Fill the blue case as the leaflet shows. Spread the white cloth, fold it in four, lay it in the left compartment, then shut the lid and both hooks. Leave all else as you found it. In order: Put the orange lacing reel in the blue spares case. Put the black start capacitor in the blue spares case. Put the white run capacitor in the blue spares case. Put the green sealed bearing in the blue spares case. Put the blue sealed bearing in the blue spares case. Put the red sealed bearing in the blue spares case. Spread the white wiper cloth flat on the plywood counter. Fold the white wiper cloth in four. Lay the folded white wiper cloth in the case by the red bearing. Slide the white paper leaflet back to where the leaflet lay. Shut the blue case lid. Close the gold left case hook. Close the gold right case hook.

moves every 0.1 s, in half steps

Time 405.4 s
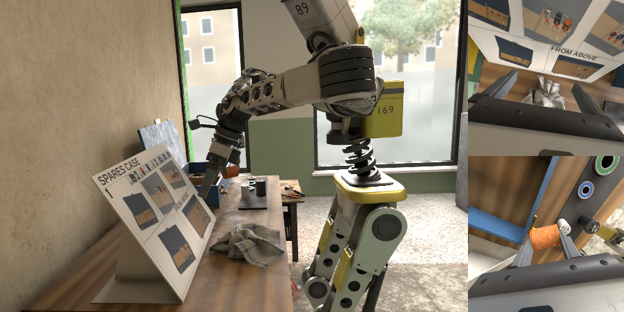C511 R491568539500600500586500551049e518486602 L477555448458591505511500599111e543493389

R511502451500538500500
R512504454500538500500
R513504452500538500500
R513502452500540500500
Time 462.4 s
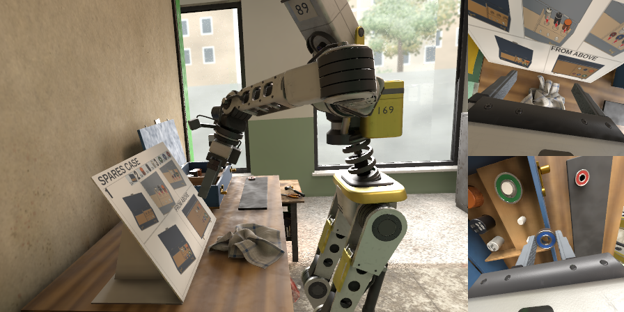C511 R482572592500600500599500489038e542503630 L477555448458591505511500599111e543493389

R436518556
R451524542
R473524524
R488518509e491498495
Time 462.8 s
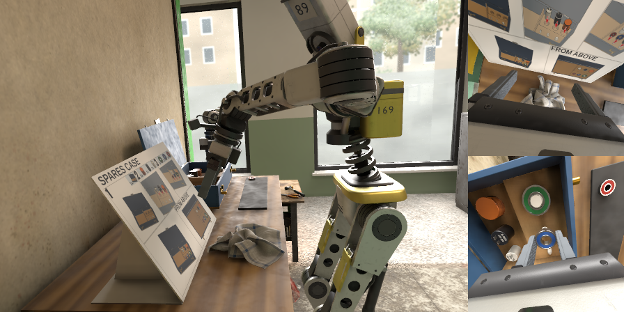C511 R473577599500600500599500489038e538506627 L477555448458591505511500599111e543493389

R498510503e497496498 Le501504498
R500502500
hold
hold
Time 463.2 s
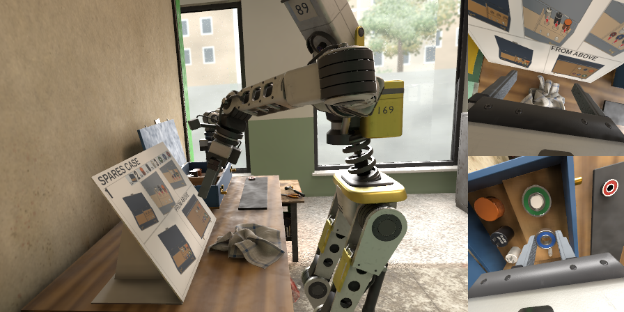C511 R473578599500600500599500489038e538505627 L477555448458591505511500599111e543494389

hold
R498500499
R498502499
R498506499
R500510500
R500512500
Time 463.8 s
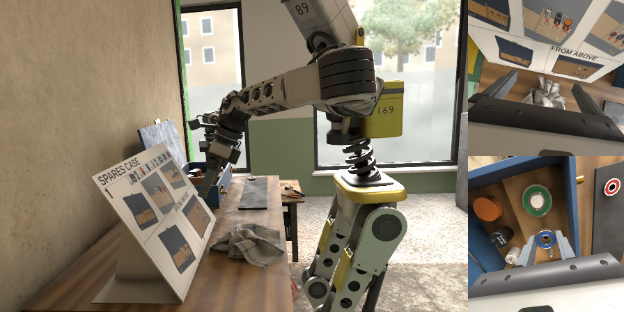C511 R473579599500600500599500489038e537506627 L477555448458591505511500599111e543494389

R500510500
R500510500
R500510500
R500510500
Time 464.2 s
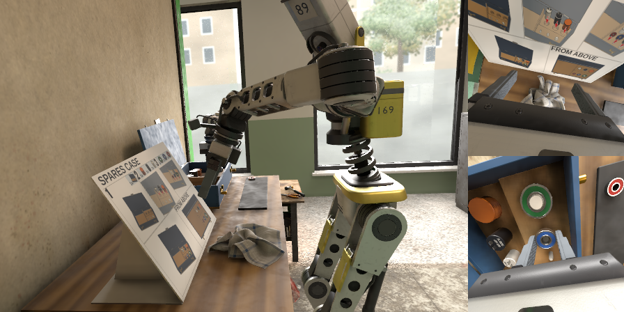C511 R473581599500600500599500489038e537507627 L477555448458591505511500599111e543494389

R500510500
R500510500
R500510500
R500510500
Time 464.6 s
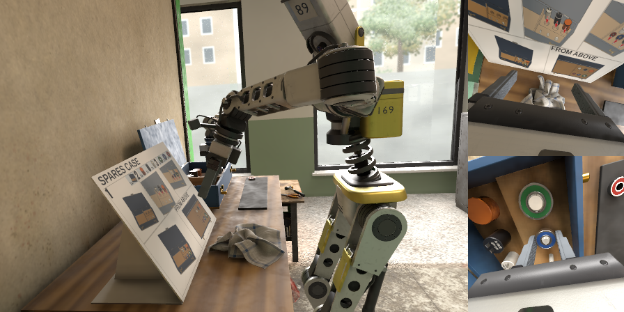C511 R473583599500600500599500489038e537508626 L477555448458591505511500599111e543494389

R500510500
R500506500
hold
hold
R500502500500500500511
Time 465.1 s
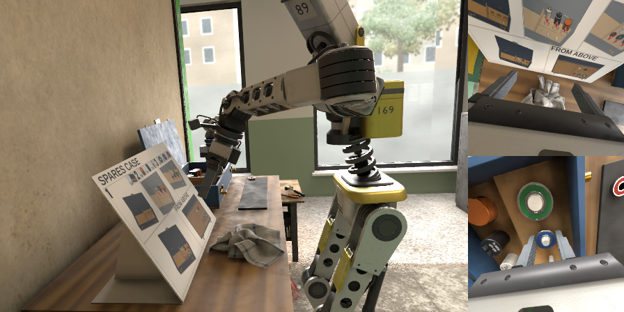C511 R473585599500600500599500489038e536508626 L477555448458591505511500599111e543494389

hold
hold
hold
R500494500
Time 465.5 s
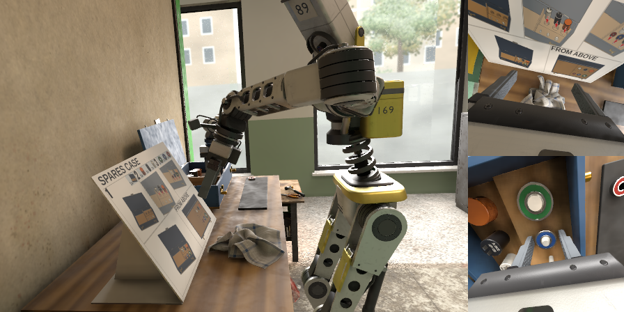C511 R473585599500600500599500489049e536508626 L477555448458591505511500599111e543494389

R500484500
R504464500
R512444502
R528438507500500500507
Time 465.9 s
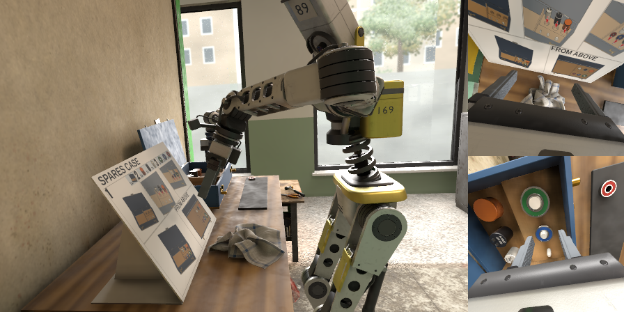C511 R475576600499600500599501489049e538505628 L477555448458591505511500599111e543494389

R555450512
R578468516
R594482521
R598500521
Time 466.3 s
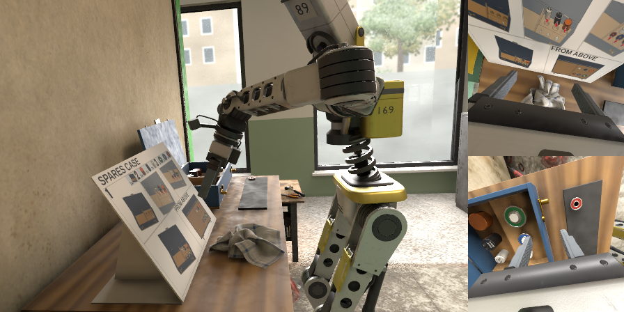C511 R492570604499600500599501489056e553503636 L477555448458591505511500599111e543494389

R594518521
R586538518
R574556516
R558556512
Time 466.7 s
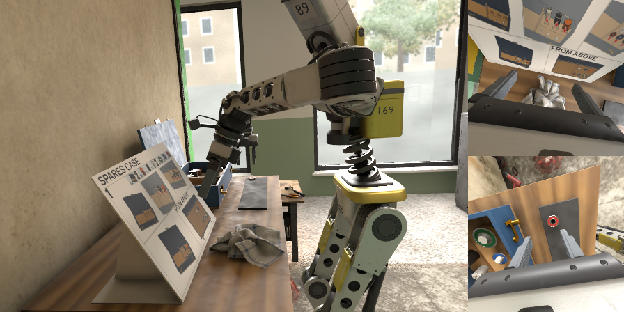C511 R509579608500600500599500489056e570505640 L477555448458591505511500599111e543494389

R539544508
R520526505
R508510502
hold
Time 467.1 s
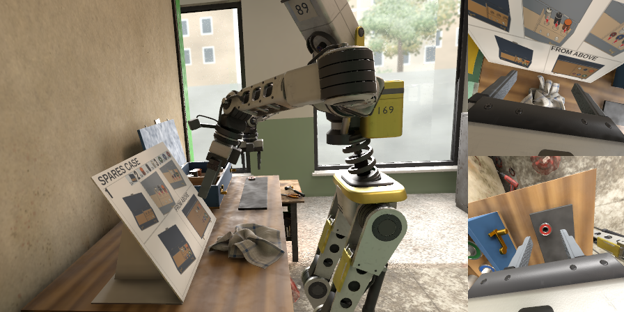C511 R513583608500600500599500489056e574506641 L477555448458591505511500599111e543494389

R500500500
hold
R500508500
R497520501
R497536501
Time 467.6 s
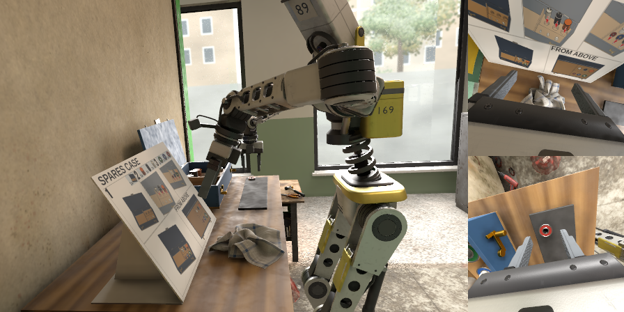C511 R513586608500600500599500489056e573506641 L477555448458591505511500599111e543494389

R499550502
R500548500
R500534500
R500518500
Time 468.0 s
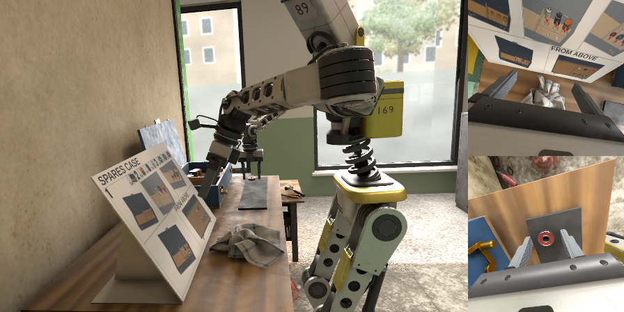C511 R513595609500600500599500489056e570508640 L477555448458591505511500599111e543494389

hold
hold
R500500500500500500469
hold
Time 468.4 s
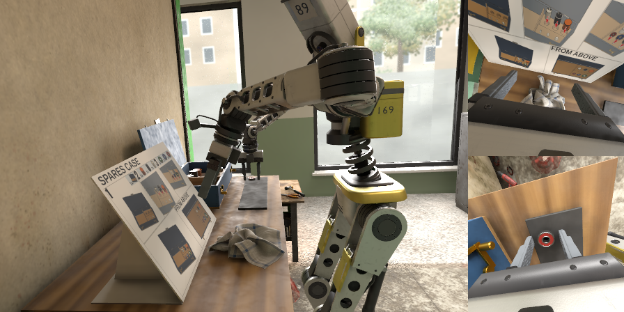C511 R513595609500600500599500489035e569508640 L477555448458591505511500599111e543494389

hold
hold
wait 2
R500486500500500500490
R500468500
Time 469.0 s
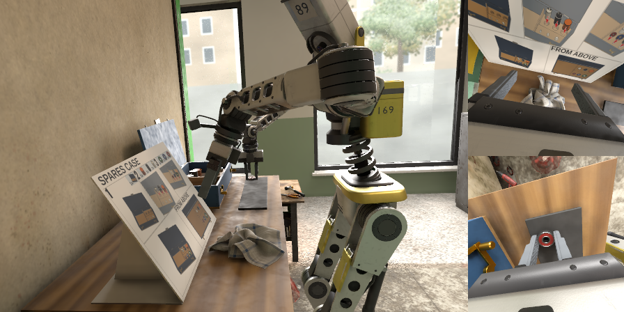C511 R513594609500600500599500489030e570508640 L477555448458591505511500599111e543494389

R500444500
R495426497
R481422489
R462428479e469484499
